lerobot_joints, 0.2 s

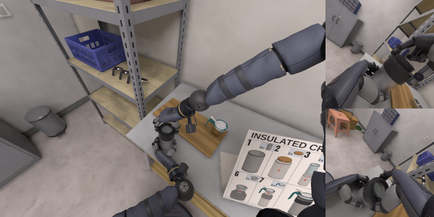R joints 122 22 -146 117 -69 4 173, 433 -39 131, -1 0 -100, 28 96 0, 69, tips 15 4 124, 24 89 126, 7 89 125, -10 43 56, -22 42 51. L joints 2 -1 -67 91 100 90 -10, 424 -38 50, 95 -26 -19, -26 -97 0, 63, tips 15 -9 124, 21 -87 125, 4 -88 126, -13 -87 122, -28 -82 109. Torso joints 755. Camera 129 -5 615, 67 -3 -74, -5 -100 0
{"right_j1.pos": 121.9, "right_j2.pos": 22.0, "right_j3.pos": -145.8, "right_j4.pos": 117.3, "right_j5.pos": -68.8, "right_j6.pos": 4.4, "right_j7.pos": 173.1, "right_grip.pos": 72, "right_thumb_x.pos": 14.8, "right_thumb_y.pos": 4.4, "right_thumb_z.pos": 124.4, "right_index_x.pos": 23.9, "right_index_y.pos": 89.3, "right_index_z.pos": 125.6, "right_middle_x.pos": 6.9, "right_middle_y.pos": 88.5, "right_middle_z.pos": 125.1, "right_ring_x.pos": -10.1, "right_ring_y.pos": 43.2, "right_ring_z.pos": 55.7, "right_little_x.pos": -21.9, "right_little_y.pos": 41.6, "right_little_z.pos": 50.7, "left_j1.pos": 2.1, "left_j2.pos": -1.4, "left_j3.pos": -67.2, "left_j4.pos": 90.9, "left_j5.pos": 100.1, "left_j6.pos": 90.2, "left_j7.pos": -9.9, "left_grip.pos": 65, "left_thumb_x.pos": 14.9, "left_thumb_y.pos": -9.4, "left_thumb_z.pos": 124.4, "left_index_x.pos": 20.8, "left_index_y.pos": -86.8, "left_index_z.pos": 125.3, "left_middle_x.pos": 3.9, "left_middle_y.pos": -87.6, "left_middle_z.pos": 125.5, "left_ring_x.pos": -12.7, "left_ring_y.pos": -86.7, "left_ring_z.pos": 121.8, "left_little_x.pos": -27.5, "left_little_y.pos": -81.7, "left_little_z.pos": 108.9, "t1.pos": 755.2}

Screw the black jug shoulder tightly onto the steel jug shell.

{"right_j1.pos": 122.4, "right_j2.pos": 21.6, "right_j3.pos": -146.3, "right_j4.pos": 117.3, "right_j5.pos": -68.5, "right_j6.pos": 4.0, "right_j7.pos": 173.6, "right_grip.pos": 57, "right_thumb_x.pos": 20.8, "right_thumb_y.pos": 39.4, "right_thumb_z.pos": 118.9, "right_index_x.pos": 21.4, "right_index_y.pos": 73.3, "right_index_z.pos": 124.6, "right_middle_x.pos": 5.9, "right_middle_y.pos": 73.0, "right_middle_z.pos": 122.6, "right_ring_x.pos": -10.2, "right_ring_y.pos": 43.5, "right_ring_z.pos": 55.5, "right_little_x.pos": -21.5, "right_little_y.pos": 41.6, "right_little_z.pos": 50.7, "left_j1.pos": 2.0, "left_j2.pos": -1.8, "left_j3.pos": -67.2, "left_j4.pos": 90.5, "left_j5.pos": 99.9, "left_j6.pos": 90.6, "left_j7.pos": -9.8, "left_grip.pos": 50, "left_thumb_x.pos": 17.1, "left_thumb_y.pos": -56.1, "left_thumb_z.pos": 110.5, "left_index_x.pos": 20.0, "left_index_y.pos": -59.6, "left_index_z.pos": 121.4, "left_middle_x.pos": 3.9, "left_middle_y.pos": -71.3, "left_middle_z.pos": 122.3, "left_ring_x.pos": -12.1, "left_ring_y.pos": -78.4, "left_ring_z.pos": 121.2, "left_little_x.pos": -27.5, "left_little_y.pos": -81.6, "left_little_z.pos": 108.9, "t1.pos": 755.2}
